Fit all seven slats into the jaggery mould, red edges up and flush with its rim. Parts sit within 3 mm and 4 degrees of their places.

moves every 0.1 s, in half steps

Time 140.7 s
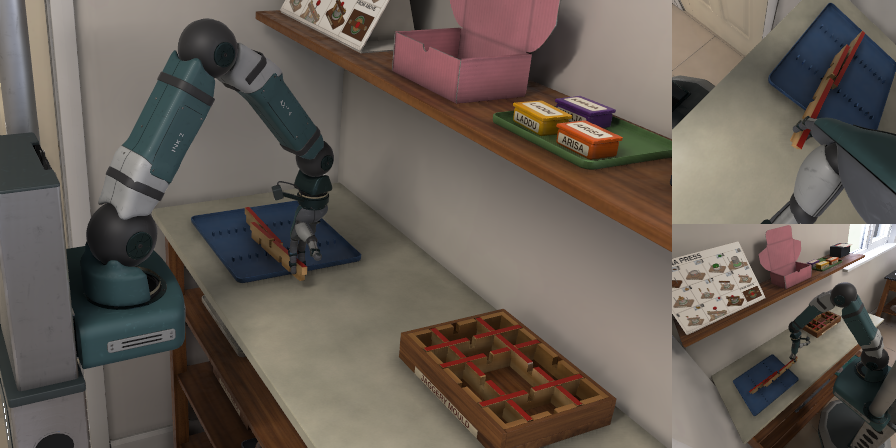C525 R498708632518580442475560576096t515464606i524630607m502630608e453587598

R500510500m515496501
Ri483503495
hold
Ri482502496m516495502
Ri493498502m506503499
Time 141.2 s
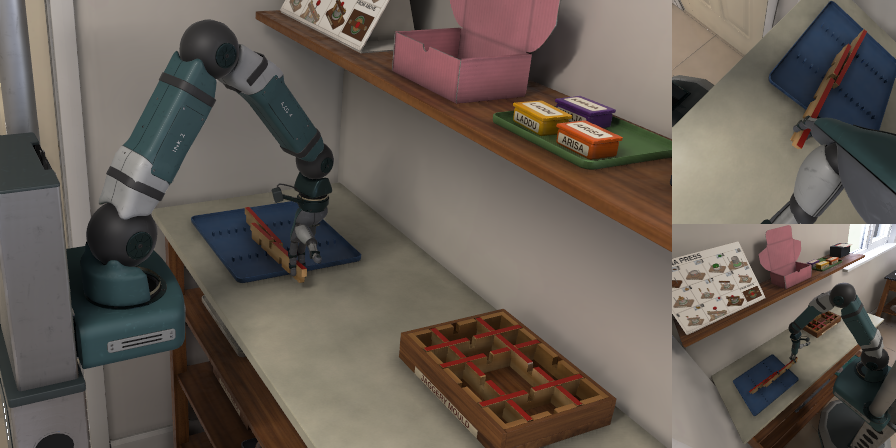C525 R498709632518580442475560576096t515464606i523630607m502631608e453588598

Ri500495505m501509495
Ri500495505m503504500
Rm505501503
Ri499497503m507496507
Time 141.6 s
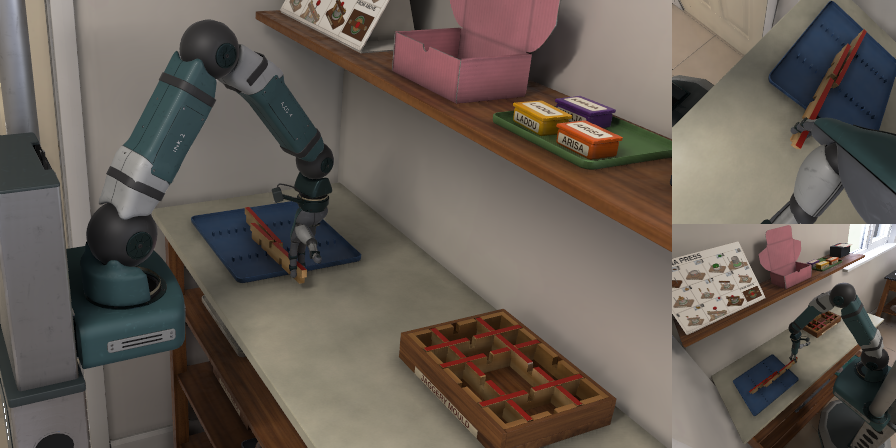C525 R498709632518580442475560576096t515464606i525626611m502636607e453588598

Ri499497503m508495507
Rm508497505
Ri498498502m507502501
Ri498498502m505509495
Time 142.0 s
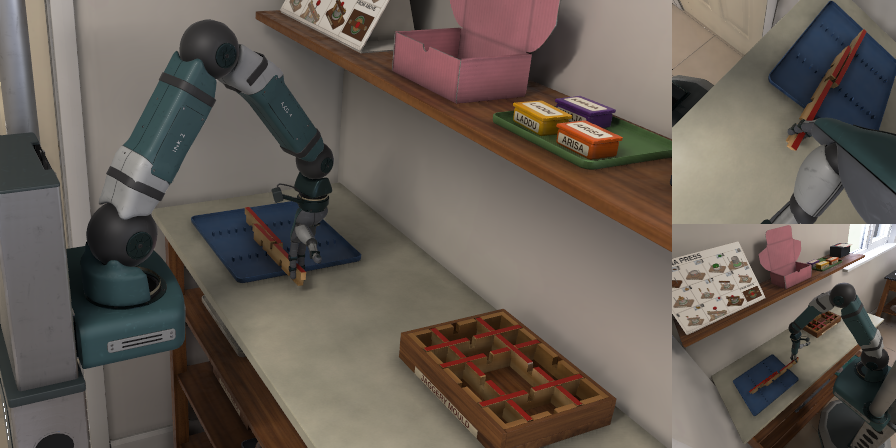C525 R498709632518580442476560576096t515464606i528623615m505634613e453588598

Ri498497502m503514489
Ri498496503m500514489
Ri499496503m498513488
Ri499497503m496511488
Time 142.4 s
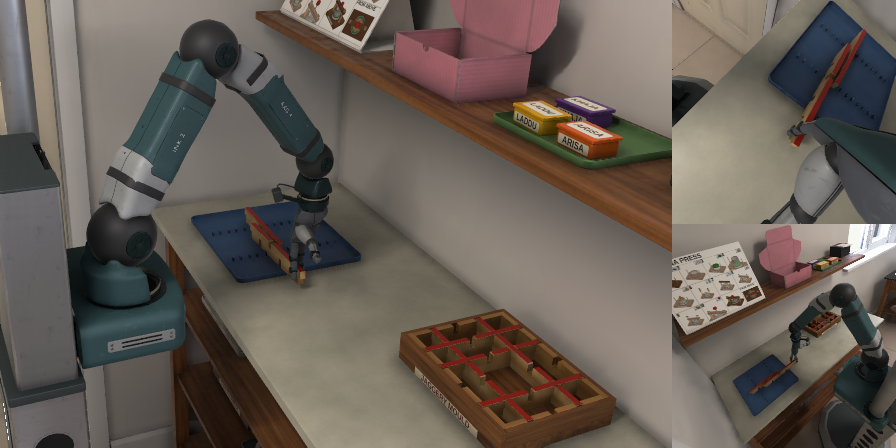C525 R498709632518580442476560576096t515464606i527620617m505650601e453588598

Ri500497502m495508491
R499500498500502500500m498501501
R493500498500516500500i500498501m501496508
R485500497500530500500m503496507
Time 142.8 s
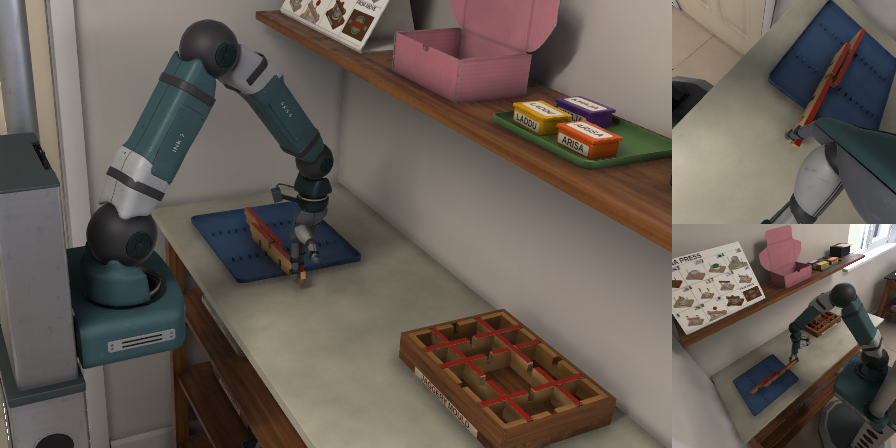C525 R497709632516580442479560577096t515464606i527615620m501655597e453588598

R479500497500538500500m503495508
R479500497500538500500
R479496500500538500500
R479492500500540500500
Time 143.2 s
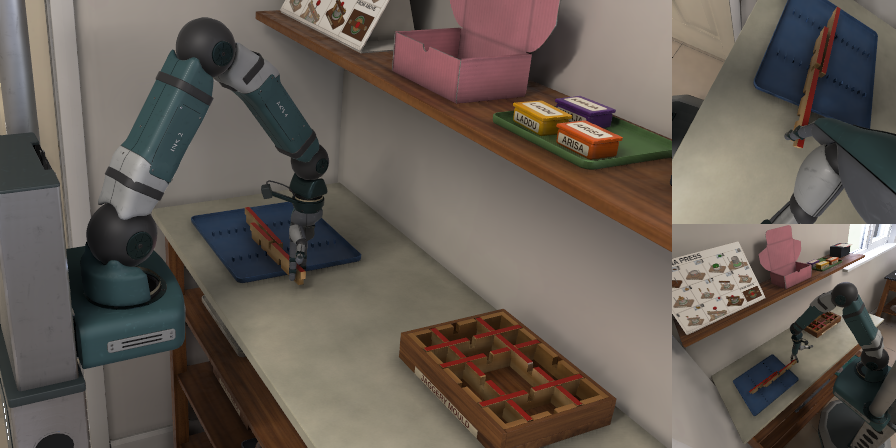C525 R493709631502580440497560580096t515464606i527614621m504651604e452587597

R479486503500540500500m500499501
R480478507500536500500
R479464518500522500500
R478454535
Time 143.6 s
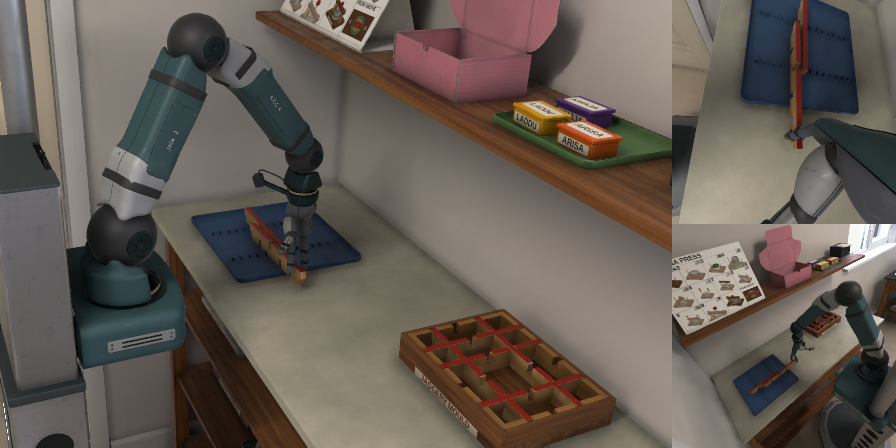C525 R488706632486580441518560578096t515464606i527614621m504650606e448584595

R470454560500502500500
R460462582
R453480593
R455500592
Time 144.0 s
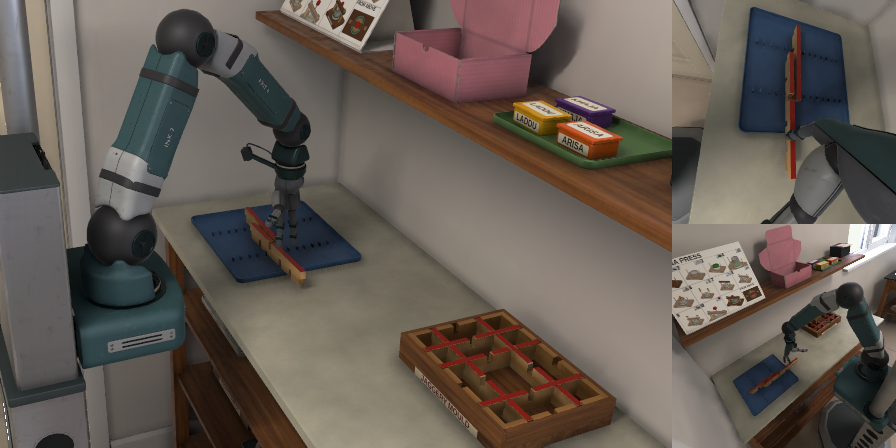C525 R480697648485580442519560577096t515464606i527614621m504650606e444584599

R465512573
R476514549
R488508523
R495504507
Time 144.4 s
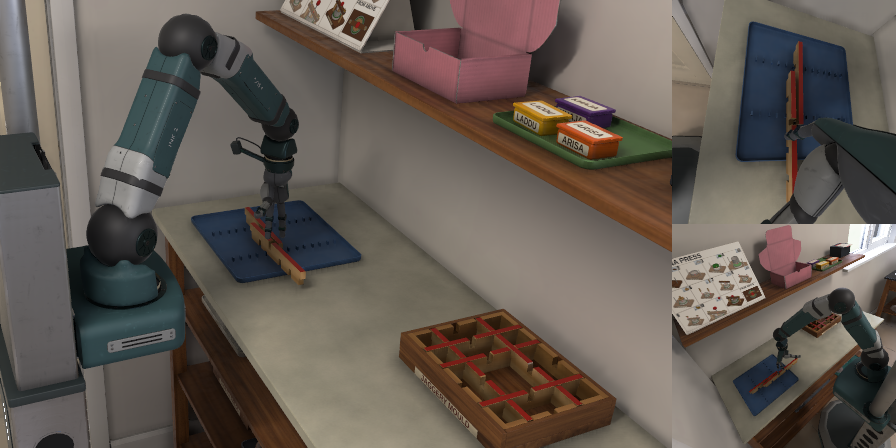C525 R474699659485579441519561577096t515464606i527614621m504650606e443587606

hold
hold
R503518500
R503536500
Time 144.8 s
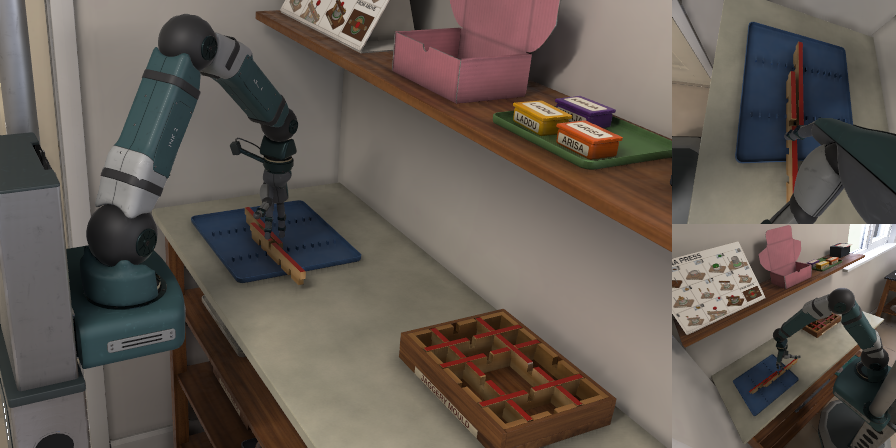C525 R474701660485580442520560577096t515464606i527614621m504650606e444588606

R500546500
R500544500
R499536498
R500526500
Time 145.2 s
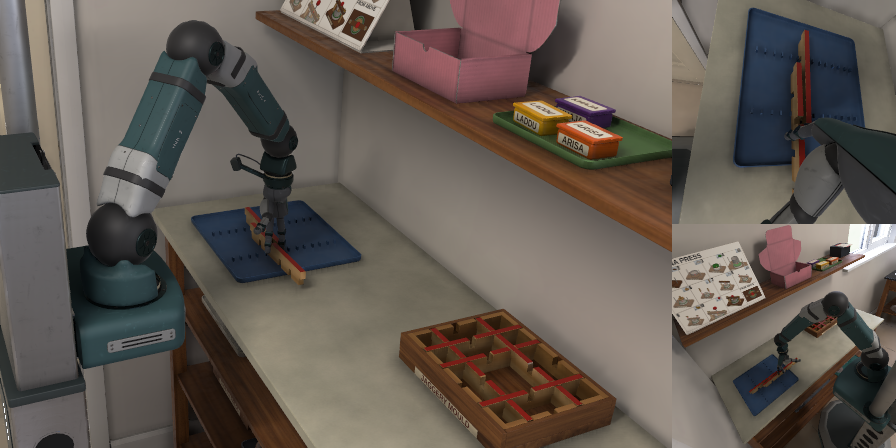C525 R474709660485580441519561577096t515464606i527614621m504650606e446591610

R500514500
R500506500
hold
hold
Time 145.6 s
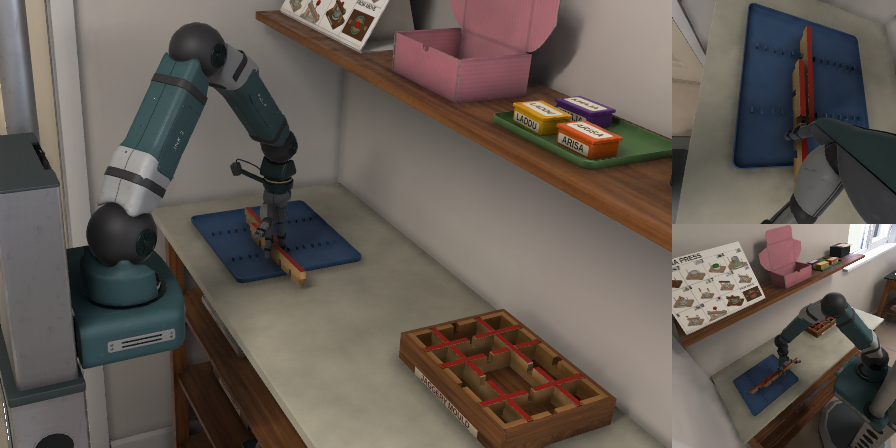C525 R474711660485580441519560577096t515464606i527614621m504650606e447592611

R509498498500484500500t500503504i495508493m500489507
R517498496500468500500t501500500i494515488m500484502
R523500496500460500500t500499499
R521500497500460500500i498510490m500492497
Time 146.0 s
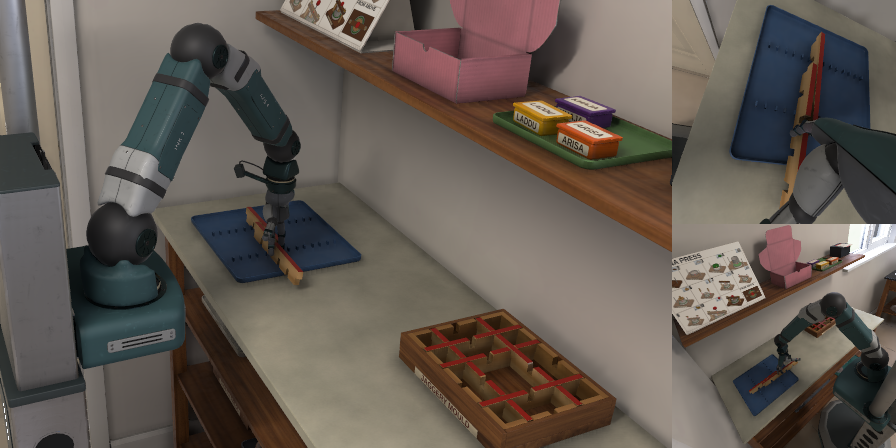C525 R478711659496580440505560580096t515464607i523625612m502636608e448592612

R521500500500462500500i498507493m502495499
R520500501500462500500i497506493m503492500
R521500503500460500500i497506494m504492501
R521498503502464499500i496505495m505492502
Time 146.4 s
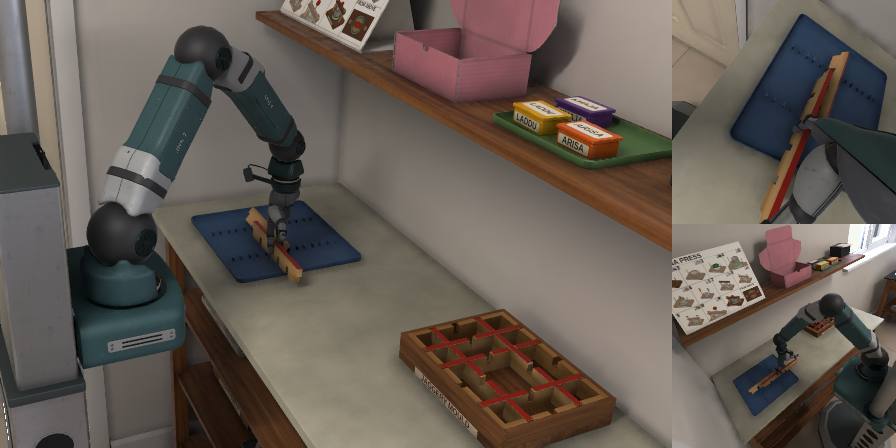C525 R482711659512580441483560578096t515464606i524629607m501632605e449593612

R513496502500478500500m505494503
R506492500500492500500i495504497m506494504
R500482500500498500500i494504497
R500470500i493504497m507495504
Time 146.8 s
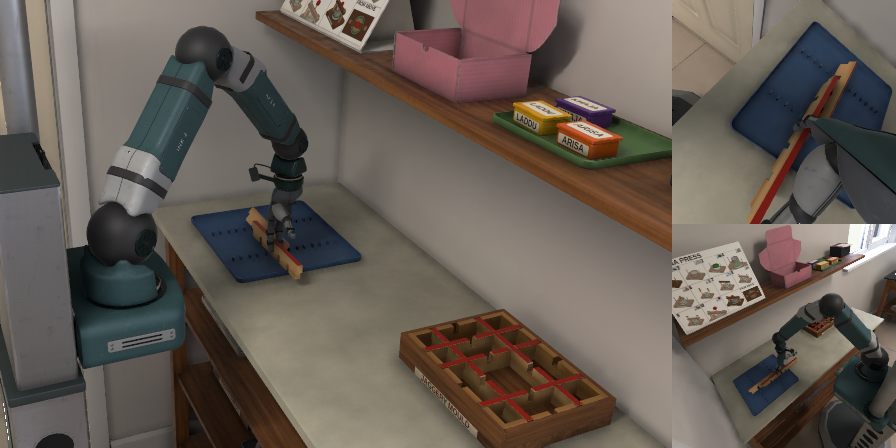C525 R484710660518580442475560576096t515464606i524630606m501630606e449593612

R500456500m507496504
R502448499500502500500i492503498m508496504
R505440490500508500500i491503498
R510438475500518500500m509496504
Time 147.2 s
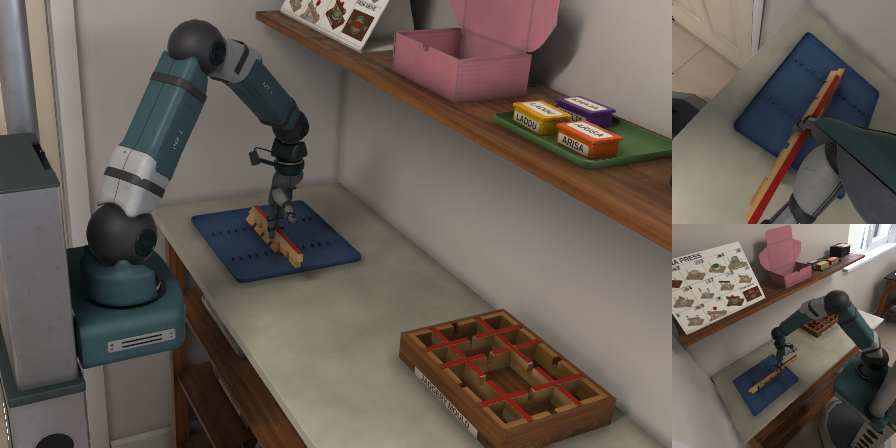C525 R485700659517580442477560576096t515464606i524630607m501630608e446589608

R520444456500532500500i490502497
R529454438500546500500m510496503
R538468425500558500500i489502497
R544480417500568500500i489503496m511495502
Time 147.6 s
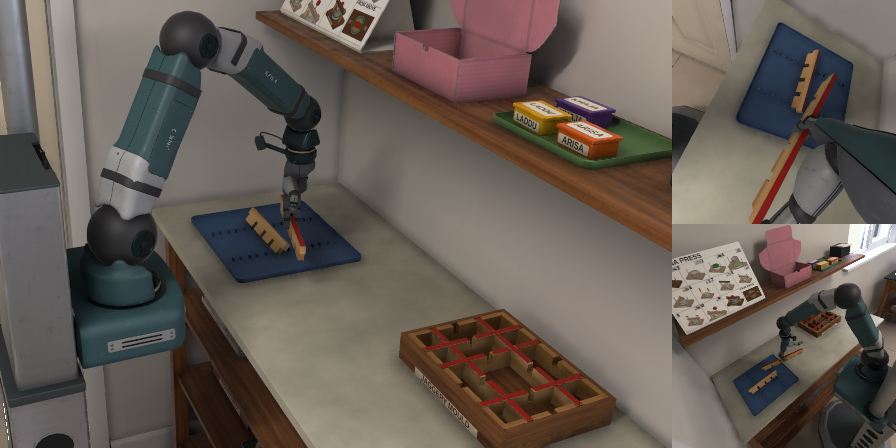C525 R490690648500580440501560580096t515464606i524629607m502630609e445584598

R546486415500572500500i488503496
R549488419500574500500
R551490424500574500500i487503496m512496502
R555492429498574501500
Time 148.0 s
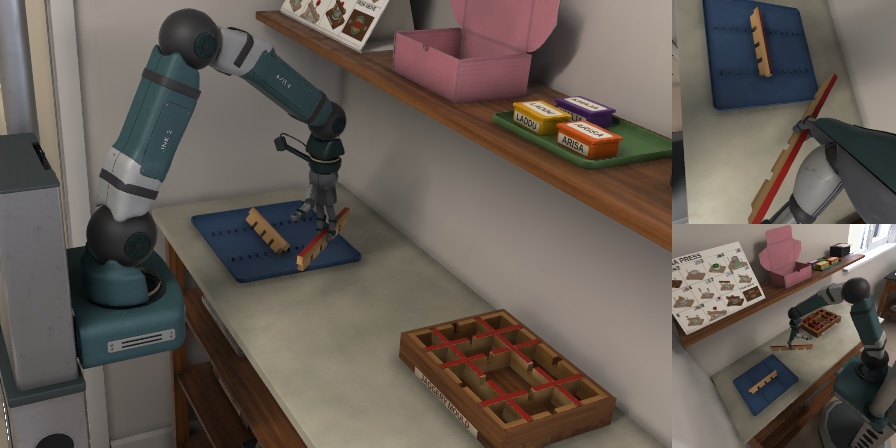C525 R497688633473580446536560571096t515464606i524629607m502630609e447582589

R557494435500574500500i486503496
R560496438500574500500m513496502
R567496440500574500500i485503496
R572498443500574500500i485503495m514496501
